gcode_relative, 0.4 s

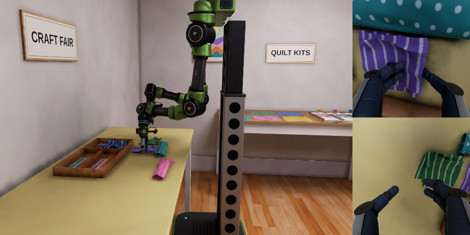R 408 -252 927, 0 0 -100, -13 99 0, 51, tips 0 -35 145, 12 33 146, -12 34 146. L 405 83 820, 0 -12 -99, -2 99 -12, 30, tips 0 27 145, 12 -20 146, -12 -21 147. Base. Camera 127 1750 1326, 5 -98 -18, -100 -5 1

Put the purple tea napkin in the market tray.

T1 G91 G1 X0.0 Y0.0 Z0.0 A0.0 B0.0 C0.0 S51.7
T2 G91 G1 X0.1 Y-4.9 Z0.6 A0.0 B0.0 C0.0 S17.5
T2 M100 (thumb) 0.0 -4.0 -0.1
T2 M100 (index) 0.0 5.6 0.0
T2 M100 (middle) 0.0 5.6 0.0
